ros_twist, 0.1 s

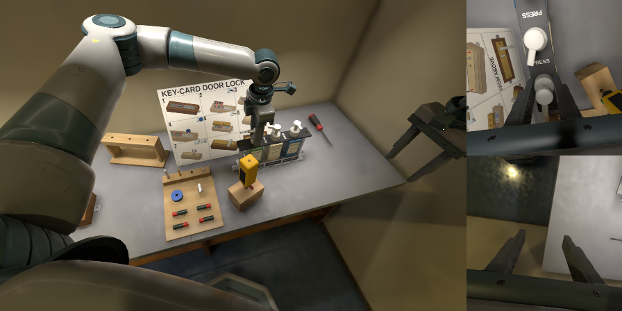R 569 -319 220, 0 0 -100, 84 55 0, 68. L 607 99 153, 0 0 -100, -85 -53 1, 33. Base. Camera 128 23 659, 59 20 -78, 31 -95 0

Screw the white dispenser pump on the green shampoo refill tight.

right_twist: {linear: {x: 0.000, y: 0.000, z: 0.000}, angular: {x: 0.00, y: 0.00, z: 0.00}}
right_gripper: {position: 0.068}
left_twist: {linear: {x: 0.003, y: 0.002, z: 0.004}, angular: {x: -0.01, y: 0.03, z: 0.00}}
left_gripper: {position: 0.024}
cmd_vel: {linear: {x: 0.000, y: 0.000}, angular: {z: 0.00}}
